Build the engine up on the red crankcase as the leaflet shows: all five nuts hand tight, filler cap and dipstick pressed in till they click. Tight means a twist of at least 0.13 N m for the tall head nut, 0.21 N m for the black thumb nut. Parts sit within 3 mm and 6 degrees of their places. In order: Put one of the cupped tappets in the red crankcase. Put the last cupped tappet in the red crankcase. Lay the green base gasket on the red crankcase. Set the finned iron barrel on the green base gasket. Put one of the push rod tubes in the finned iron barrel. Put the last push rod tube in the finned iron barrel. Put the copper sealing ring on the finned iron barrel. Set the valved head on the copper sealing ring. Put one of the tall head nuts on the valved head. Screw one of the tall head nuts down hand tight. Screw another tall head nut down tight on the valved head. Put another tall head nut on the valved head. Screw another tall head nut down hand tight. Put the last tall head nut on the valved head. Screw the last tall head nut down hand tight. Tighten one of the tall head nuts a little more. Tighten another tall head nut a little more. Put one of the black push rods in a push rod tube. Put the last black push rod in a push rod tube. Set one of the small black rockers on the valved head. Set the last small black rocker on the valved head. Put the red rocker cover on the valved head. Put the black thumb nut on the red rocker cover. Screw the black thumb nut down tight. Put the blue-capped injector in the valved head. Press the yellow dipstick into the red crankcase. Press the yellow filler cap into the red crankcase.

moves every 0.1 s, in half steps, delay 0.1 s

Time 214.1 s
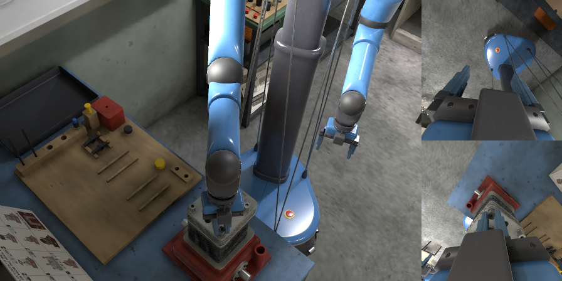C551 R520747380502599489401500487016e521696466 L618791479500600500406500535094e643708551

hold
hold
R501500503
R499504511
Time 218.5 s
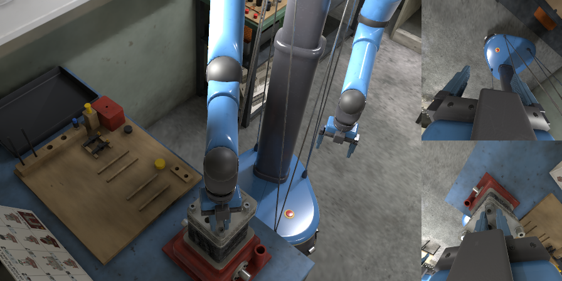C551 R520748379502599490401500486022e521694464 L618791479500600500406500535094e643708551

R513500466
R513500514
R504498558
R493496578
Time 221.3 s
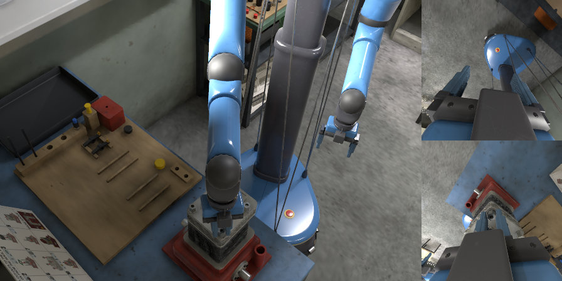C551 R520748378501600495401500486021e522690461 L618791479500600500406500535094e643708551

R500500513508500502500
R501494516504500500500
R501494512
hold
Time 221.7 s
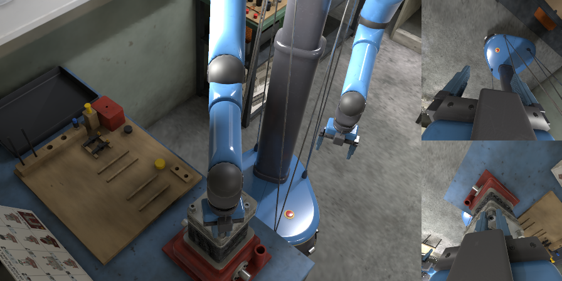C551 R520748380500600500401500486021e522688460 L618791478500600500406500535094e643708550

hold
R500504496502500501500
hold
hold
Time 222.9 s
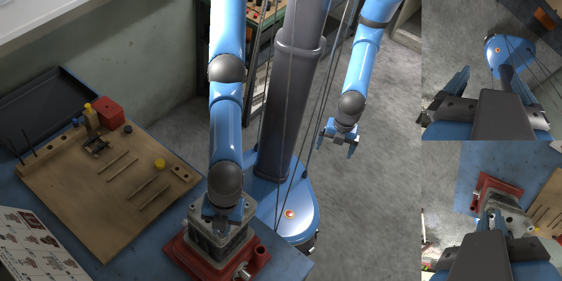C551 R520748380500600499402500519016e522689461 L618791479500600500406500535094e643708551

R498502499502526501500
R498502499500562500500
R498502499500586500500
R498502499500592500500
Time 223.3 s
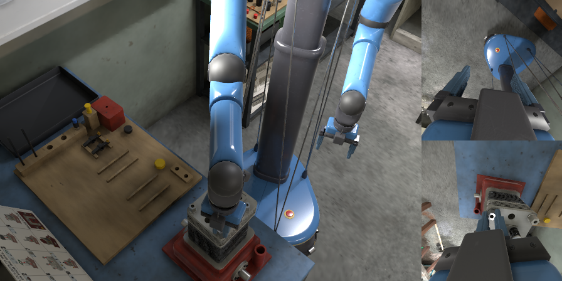C551 R521748380500600500411500546016e522688460 L618791479500600500406500535094e643708551

R498502499500592500500
R498500499500592500500
R497500501500566500500
R499500502499528502500
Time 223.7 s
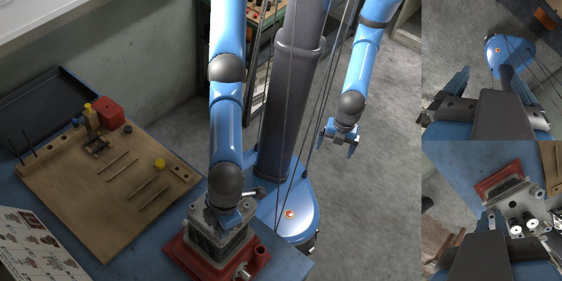C551 R520748380500600500460500592018e522688460 L618791479500600500406500535094e643708551

R499500502
R499500502500502500500
R499500502500502500510
R499500502500502500503
R499500502500502500506
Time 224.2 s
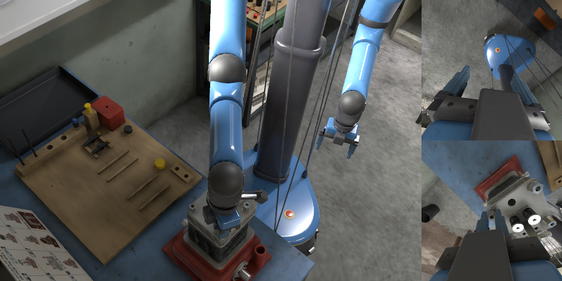C551 R520748380499600500463500593018e522688460 L618791479500600500406500535094e643708551

R498484504500500500500
R495462504500496500500
R492460507499486502500
R490478511500474500500
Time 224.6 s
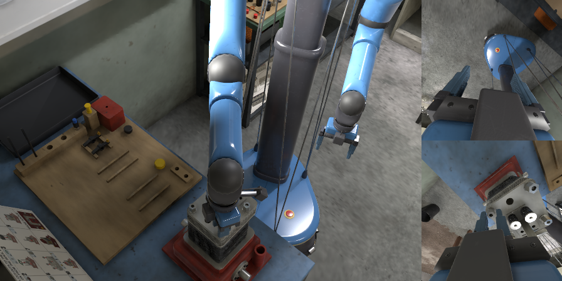C551 R520743380499600499461500592023e522689461 L618791479500600500406500535094e643708551

R488492514500466500500
R484494514500464500500
R482496518502462501500
R482498518502462501500
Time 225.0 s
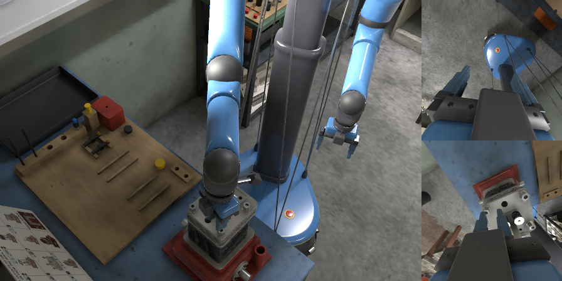C551 R516741383499600499439500579024e520693464 L618791479500600500406500535094e643708551

R483498516500464500500
R483498516500464500500
R482498518500464500500
R482496518500462500500
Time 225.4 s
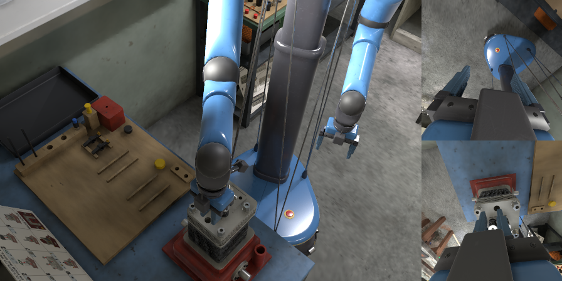C551 R512741387499600499419500558024e518696467 L618791479500600500406500535094e643708551

R484498519502462501500
R483498516502464501500
R482498518501464498500
R482496518501464498500
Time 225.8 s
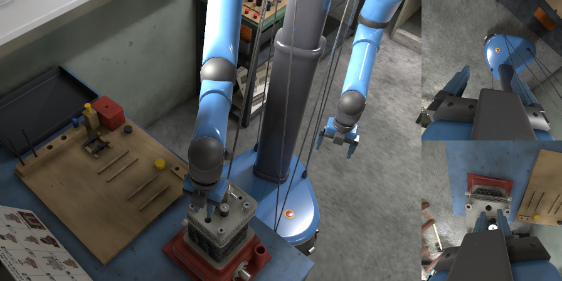C551 R508740391499600499406500533024e516699469 L618791479500600500406500535094e643708551

R485498517500464500500
R483498516500464500500
R483500516502464501500
R486502513502464501500
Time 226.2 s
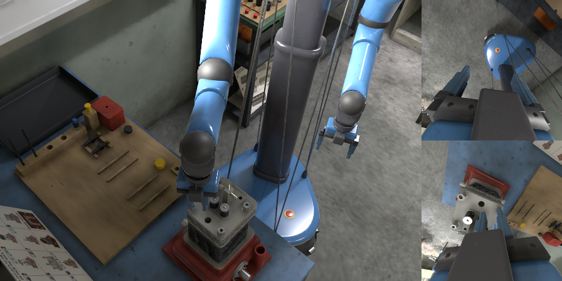C551 R504740394500600499400500506024e515701472 L618791479500600500406500535094e643708551

R490508511500472500500
R490512511500482500500
R494516508500490500500
R495516504
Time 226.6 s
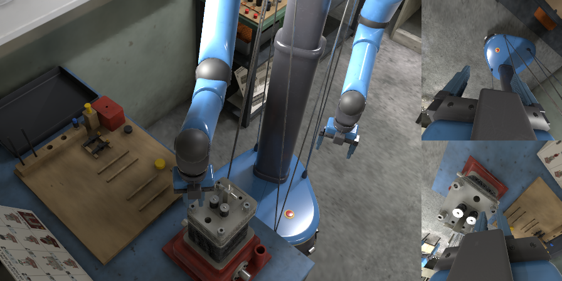C551 R502742397500600500401500487024e514703474 L618791479500600500406500535094e643708551

R499510502
R500506500
hold
hold
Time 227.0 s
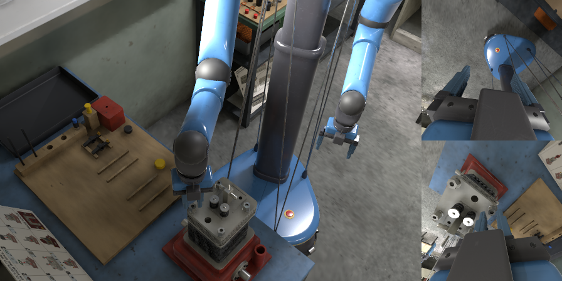C551 R502744397500600500401500486024e514703474 L618791479500600500406500535094e643708551

R500500500
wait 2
R500504500500508500497
R500510500500516500500
R500514500500522500500
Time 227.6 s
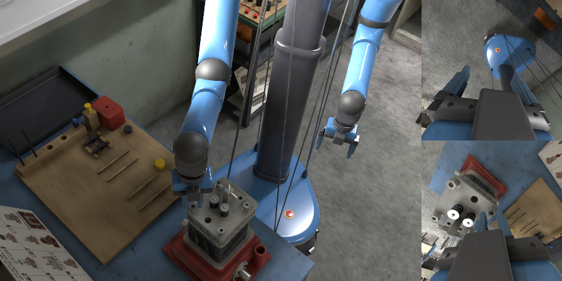C551 R502745397500600500400500490024e514703474 L618791479500600500406500535094e643708551

R500516500500524500500
R500514500500520500500
R499510502500514500500
R499504502500508500500
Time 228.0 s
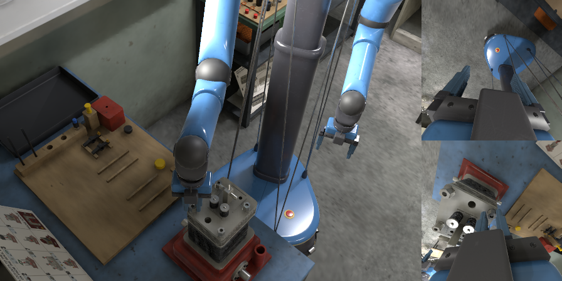C551 R502748397500600500400500505021e514704475 L618791479500600500406500535094e643708551

hold
hold
R500500500500500500486
hold
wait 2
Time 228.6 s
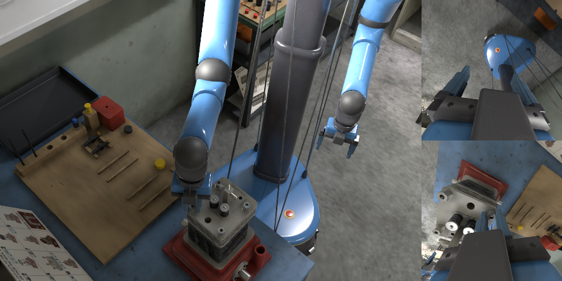C551 R502749397500600500400500509021e514704475 L618791479500600500406500535094e643708551

hold
hold
R500498500500506500500
R500498500500540500500
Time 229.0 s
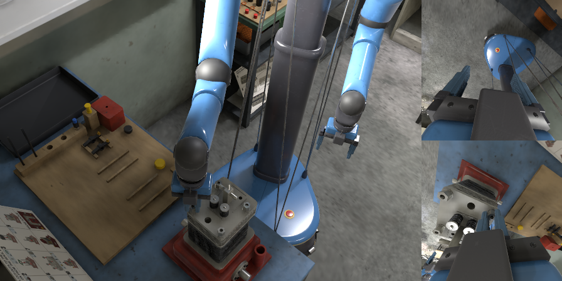C551 R502749397500600500400500509016e514704475 L618791479500600500406500535094e643708551

R500498500500578500500
R500498500500594500500
R498498499500596500500
R497498501500596500500
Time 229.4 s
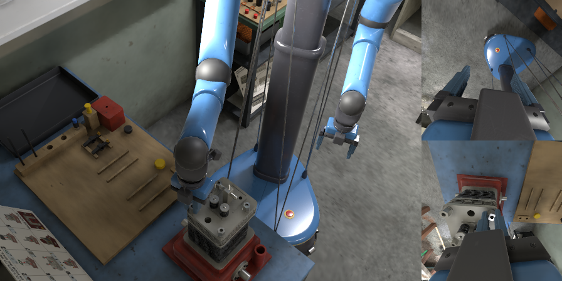C551 R502749397500600500416500554016e514704475 L618791479500600500406500535094e643708551

R497498501500598500500
R497498501500598500500
R497498501502598501500
R499498502502600501500
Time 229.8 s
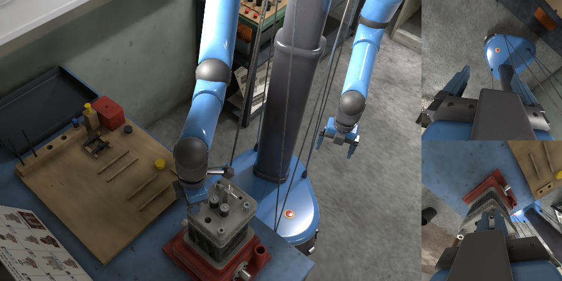C551 R502749397500600500481500598016e514704474 L618791479500600500406500535094e643708551

R499498502499594502500
R499498502499558502500
R501498503500522500500
hold
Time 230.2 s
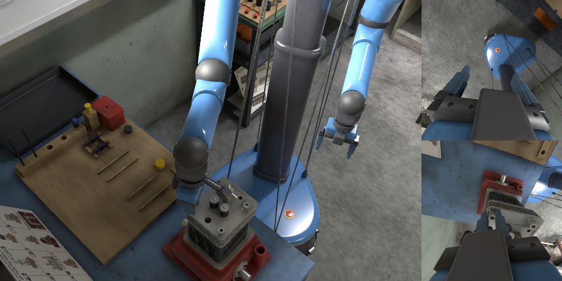C551 R502749397500600500532500595018e514704475 L618791479500600500406500535094e643708551

hold
R502498501500500500510
R502498501500500500503
R502494501500500500506
R503476499
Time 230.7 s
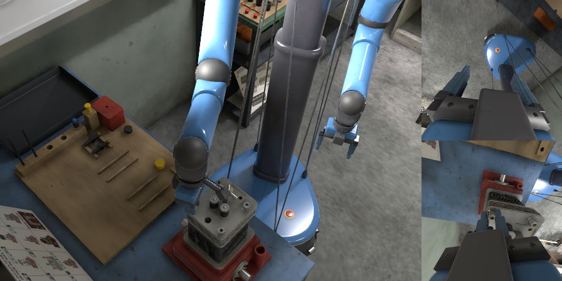C551 R502749397500600500534500594018e514704475 L618791479500600500406500535094e643708551

R502458496500496500500
R505464494500482500500
R506480492500470500500
R508490493502464501500
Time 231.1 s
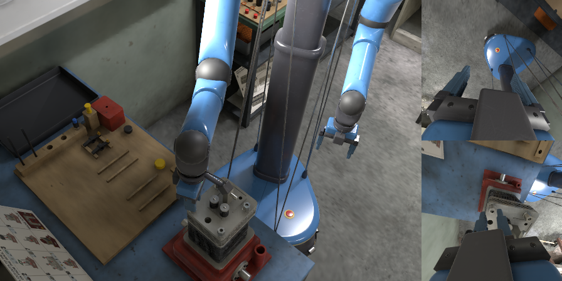C551 R502742396500600500528501596024e514702473 L618791479500600500406500535094e643708551

R509492491502462501500
R514492487500462500500
R516492486500464500500
R515496488500464500500
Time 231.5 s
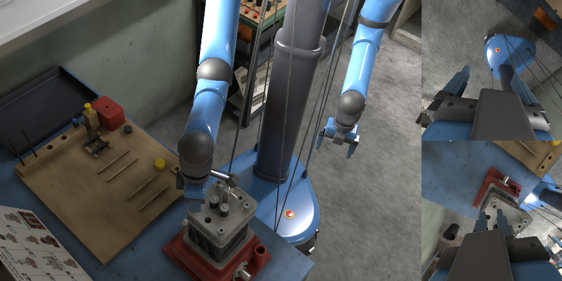C551 R505740393499600500497500600024e516700470 L618791479500600500406500535094e643708551

R510498489500462500500
R509498491500462500500
R509498491500464500500
R509498491501464498500
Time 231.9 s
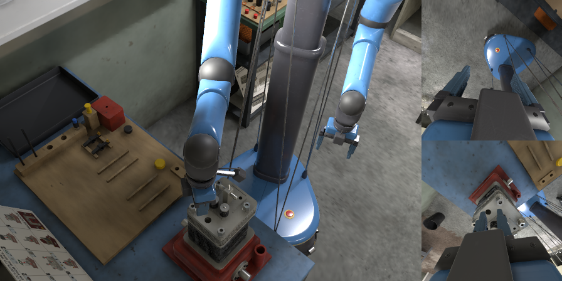C551 R508739391499600500469500595024e517698469 L618791479500600500406500535094e643708551

R511498492501462498500
R512500490500462500500
R510500489500464500500
R510498489500464500500
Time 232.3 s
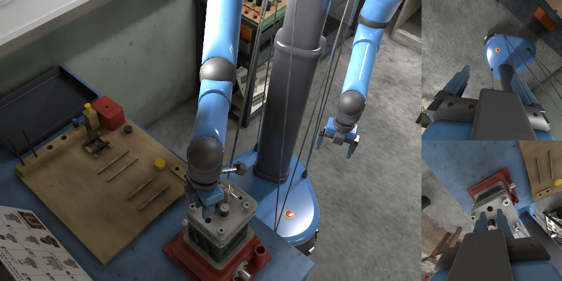C551 R510739389500600500443499582024e517696467 L618791479500600500406500535094e643708551

R512498490498464499500
R512500490500462500500
R512500490500462500500
R510498489500464500500
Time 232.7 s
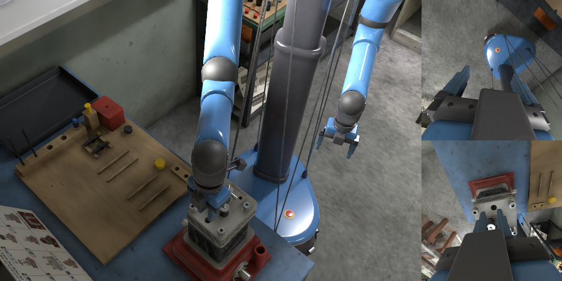C551 R512739387500600500422499563024e519694465 L618791479500600500406500535094e643708551

R509498491500464500500
R509500491500462500500
R511500492500462500500
R512500490500464500500
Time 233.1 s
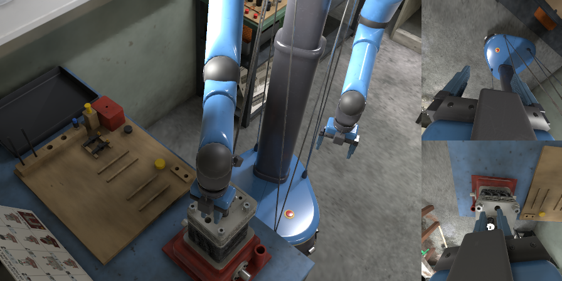C551 R515739385500600500408499538024e520693464 L618791479500600500406500535094e643708551

R514498487500464500500
R515498485500464500500
R516500486500464500500
R513502489500464500500
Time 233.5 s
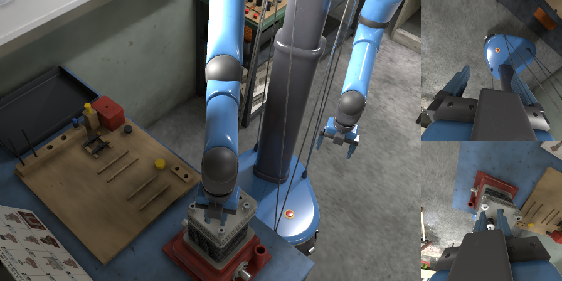C551 R518739382499600500401499511024e521689461 L618791479500600500406500535094e643708551

R509506491500466500500
R507510495500474500500
R505514496498484499500
R502516496498492499500
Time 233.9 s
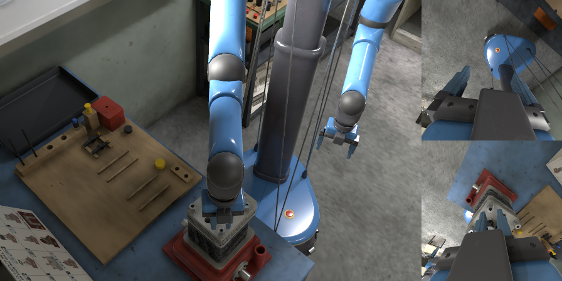C551 R520741380499600500401499489024e522688460 L618791479500600500406500535094e643708551

R501514498
R501510498
R502506501
R502502501
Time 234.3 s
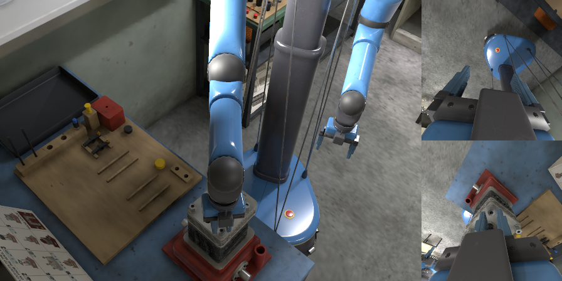C551 R520744380500600500401500486024e522688460 L618791479500600500406500535094e643708551

hold
hold
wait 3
R500510500500492500497
R500518500500484500500
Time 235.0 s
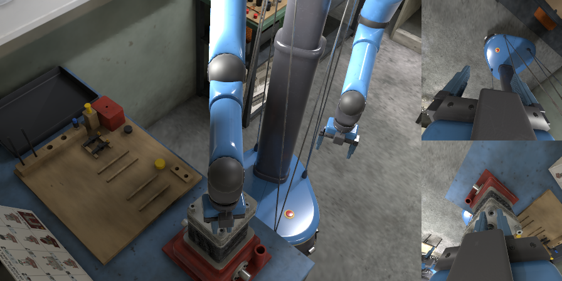C551 R520744380500600500401500487024e522688460 L618791479500600500406500535094e643708551

R500518500501484498500
R500514500501486498500
R497508501500492500500
hold
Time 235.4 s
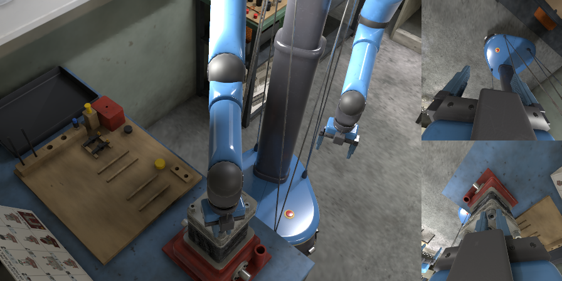C551 R520748380501600500403501475021e522687460 L618791479500600500406500535094e643708551

R500500500
R502500501500500500486
hold
hold
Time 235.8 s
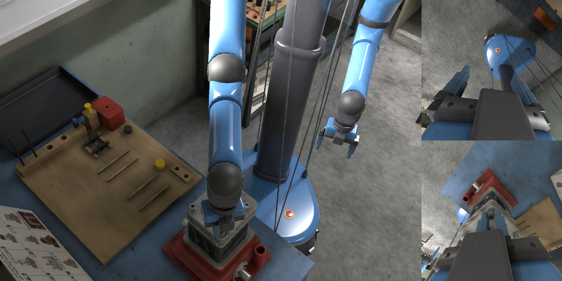C551 R520748380500600500403500474016e522688460 L618791479500600500406500535094e643708551

hold
R500500500500506500500
R500500500500530500500
R500500500500560500500
R500500500500574500500
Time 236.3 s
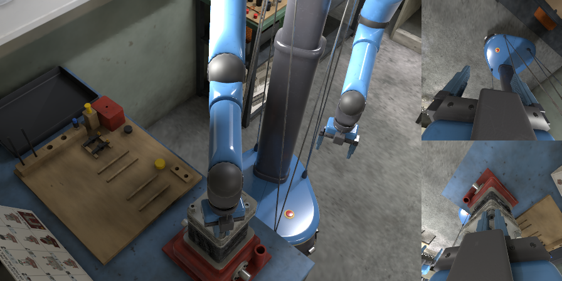C551 R520748380500600500401500483016e522687460 L618791479500600500406500535094e643708551

R498500499500576500500
R498500499500576500500
R500500500500572500500
R499500502500546500500
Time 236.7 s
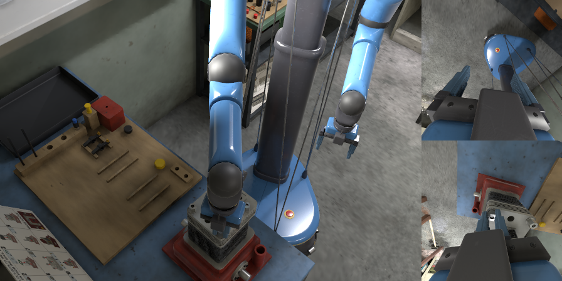C551 R520748380500600500407500537017e522687460 L618791479500600500406500535094e643708551

hold
hold
R500500500500502500510
R500500500500502500503
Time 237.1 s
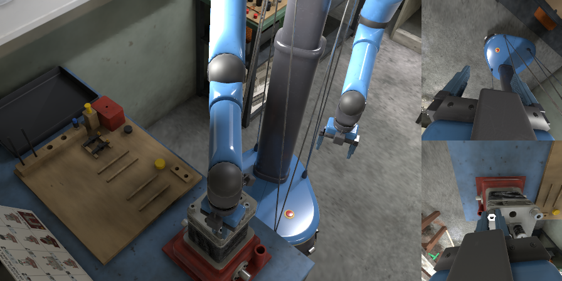C551 R520748380500600500416500554018e522688460 L618791479500600500406500535094e643708551

R497496501
R496476500
R488454496500500500500
R462452487498502504500
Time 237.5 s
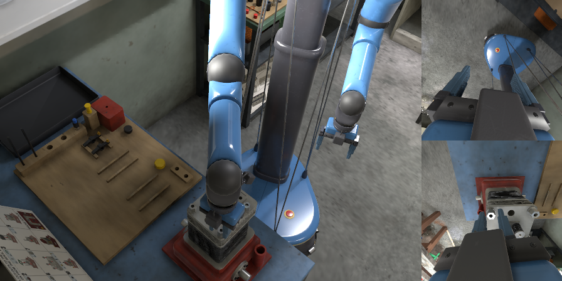C551 R519743380500600500416500554021e521687460 L618791479500600500406500535094e643708551

R430462486497504505507
R415482508495504504500
R412498535495506504500
R413512554495508506500
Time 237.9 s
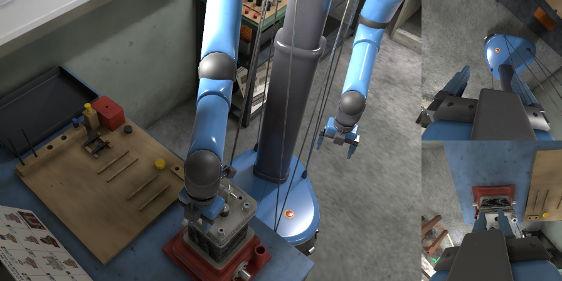C551 R505739379497600497418499557028e516686459 L618791478500600500406500535094e643708551

R419516560494508508500
R424518564493510510500
R427518563492510512500
R427520563493510510500
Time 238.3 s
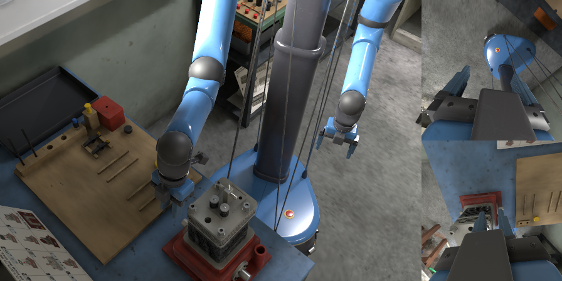C551 R484742394490599491422498563028e509703475 L618791479500600500406500535094e643708551

R426522565493510510500
R427522566494508508500
R434520563494508508500
R449516550496506507500
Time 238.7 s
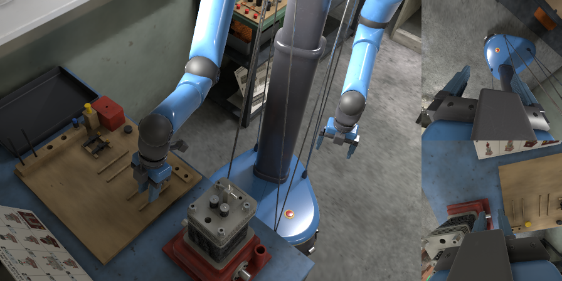C551 R468747408483598486427497568028e506712488 L618791479500600500406500535094e643708551

R465512536498504504500
R482506518499502502500
hold
hold
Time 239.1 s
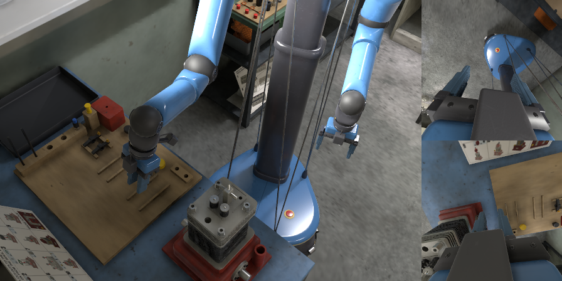C551 R464749413481597485428497570028e505714492 L618791479500600500406500535094e643708551

hold
hold
B498494500
B494484500
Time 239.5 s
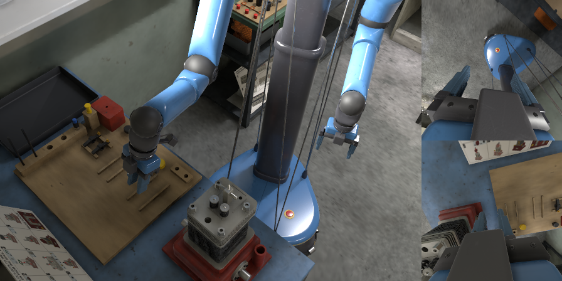C551 R463749413481597486428496570028e504714492 L617791479500600500406500535094e642708551

B490474500
B487467500
B486463500
B486465500
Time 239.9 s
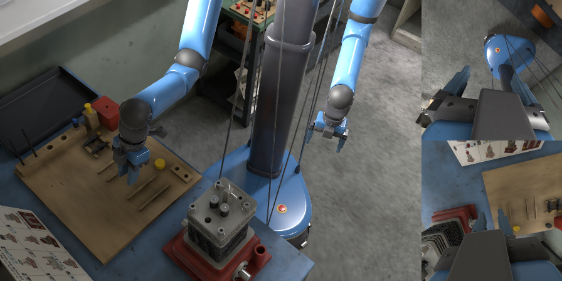C551 R452749422481597486428496570028e493714501 L606791489500600500406500535094e631708561

B489472500
B492481500
B497491500
hold
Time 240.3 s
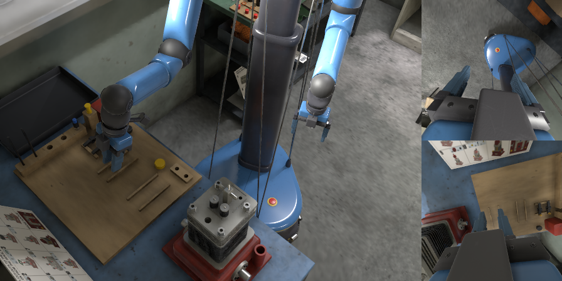C551 R444749430481597485428497570028e486714508 L598791496500600499406500535094e624708567

hold
hold
hold
hold
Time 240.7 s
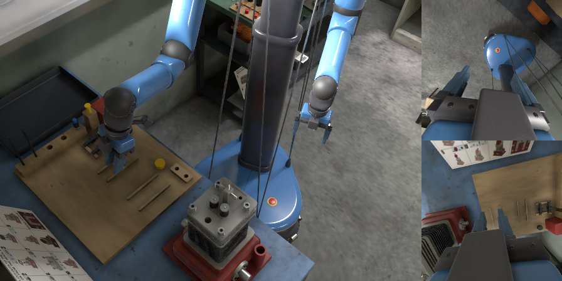C551 R445749428481597486428496570028e486714508 L599791495500600500406500535094e624708567

R473502517497502501500
R450506531495506504500
R433508542494508508500
R419508548493508510500
